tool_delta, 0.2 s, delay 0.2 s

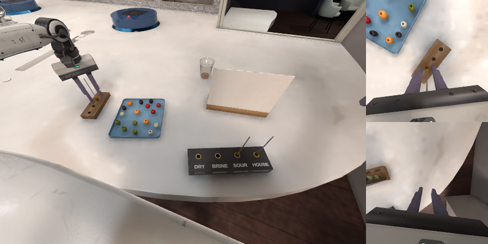R 552 265 287, 0 100 0, 83 0 -55, 30. L -399 400 479, 0 100 0, -76 0 -65, 32. Base. Head 20 51. Camera 443, 0 77 63, 100 0 0

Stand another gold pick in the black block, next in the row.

L500500500500500500468 B500500500
